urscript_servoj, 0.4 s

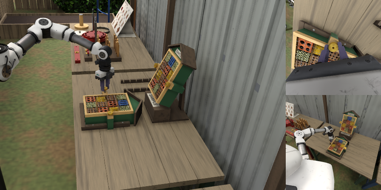R joints -36 109 107 94 71 73 -159, 777 -80 880, 0 1 -100, 96 28 1, 29. Torso joints 611. Base. Camera 37 -1408 1730, 53 68 -51, 81 -58 6
servoj([-0.6246, 1.9084, 1.8694, 1.6421, 1.2467, 1.2691, -2.7693])
rq_move(188)
set_torso([0.611])
set_base([0.000, 0.000, 0.0000])

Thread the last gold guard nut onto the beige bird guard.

servoj([-0.6237, 1.9011, 1.8782, 1.6448, 1.2552, 1.2593, -2.7725])
rq_move(212)
